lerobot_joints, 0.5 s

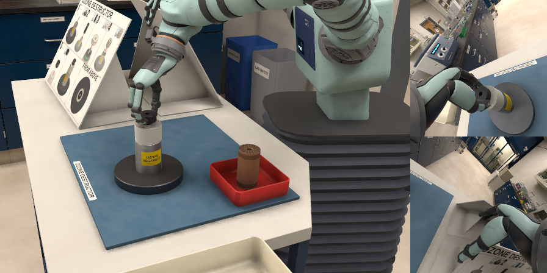R joints 132 41 -87 104 -122 96 -116, 468 31 1114, 0 0 -100, 100 0 0, 81, tips 13 -10 103, 18 89 104, 3 90 105. L joints 128 83 -121 115 -135 95 -99, 508 361 1006, 0 0 -100, -58 -81 0, 27, tips 12 -19 104, 18 -58 105, 3 -58 105. Torso joints 208. Base. Camera 456 1152 1341, -7 -90 -43, -100 6 3
{"right_j1.pos": 132.1, "right_j2.pos": 41.2, "right_j3.pos": -87.3, "right_j4.pos": 104.3, "right_j5.pos": -122.1, "right_j6.pos": 96.0, "right_j7.pos": -116.4, "right_grip.pos": 100, "right_thumb_x.pos": 12.6, "right_thumb_y.pos": -10.3, "right_thumb_z.pos": 103.3, "right_index_x.pos": 17.8, "right_index_y.pos": 89.0, "right_index_z.pos": 104.3, "right_middle_x.pos": 3.4, "right_middle_y.pos": 89.6, "right_middle_z.pos": 105.3, "left_j1.pos": 128.0, "left_j2.pos": 83.2, "left_j3.pos": -120.6, "left_j4.pos": 115.2, "left_j5.pos": -135.2, "left_j6.pos": 94.9, "left_j7.pos": -98.5, "left_grip.pos": 33, "left_thumb_x.pos": 12.0, "left_thumb_y.pos": -19.0, "left_thumb_z.pos": 104.2, "left_index_x.pos": 17.8, "left_index_y.pos": -58.2, "left_index_z.pos": 105.2, "left_middle_x.pos": 3.5, "left_middle_y.pos": -58.3, "left_middle_z.pos": 105.3, "t1.pos": 207.6, "forward.pos": 0.0, "left.pos": 0.0, "turn_left.pos": 0.0}

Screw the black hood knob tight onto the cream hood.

{"right_j1.pos": 132.1, "right_j2.pos": 41.4, "right_j3.pos": -87.3, "right_j4.pos": 104.4, "right_j5.pos": -122.2, "right_j6.pos": 96.0, "right_j7.pos": -116.5, "right_grip.pos": 100, "right_thumb_x.pos": 12.6, "right_thumb_y.pos": -10.3, "right_thumb_z.pos": 103.3, "right_index_x.pos": 17.8, "right_index_y.pos": 89.0, "right_index_z.pos": 104.3, "right_middle_x.pos": 3.4, "right_middle_y.pos": 89.6, "right_middle_z.pos": 105.3, "left_j1.pos": 123.8, "left_j2.pos": 99.2, "left_j3.pos": -116.7, "left_j4.pos": 117.9, "left_j5.pos": -120.5, "left_j6.pos": 58.4, "left_j7.pos": -141.3, "left_grip.pos": 14, "left_thumb_x.pos": 11.9, "left_thumb_y.pos": -37.1, "left_thumb_z.pos": 99.2, "left_index_x.pos": 16.7, "left_index_y.pos": -44.7, "left_index_z.pos": 101.4, "left_middle_x.pos": 4.0, "left_middle_y.pos": -50.1, "left_middle_z.pos": 102.8, "t1.pos": 207.6, "forward.pos": 0.1, "left.pos": 0.0, "turn_left.pos": 0.0}
